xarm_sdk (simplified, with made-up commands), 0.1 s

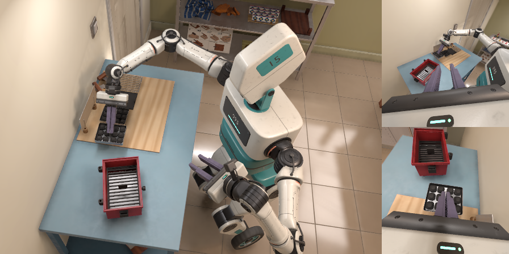R 596 -266 122, 30 56 -77, 88 -47 0, 3. L 409 189 444, 20 -85 -49, -91 -35 23, 30. Base. Camera 742 697 1434, -30 -52 -80, -91 40 8
right.set_servo_cartesian([595.6, -265.6, 122.2, 179.9, -39.3, 62.0])
right.set_gripper_position(18)
left.set_servo_cartesian([409.1, 188.6, 443.6, 155.0, -57.1, -47.5])
left.set_gripper_position(197)
base.move(0.0, 0.0, 0.0)

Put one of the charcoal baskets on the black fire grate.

right.set_servo_cartesian([601.9, -217.8, 151.4, 180.1, -40.0, 63.8])
right.set_gripper_position(3)
left.set_servo_cartesian([408.8, 188.8, 443.7, 155.0, -57.1, -47.5])
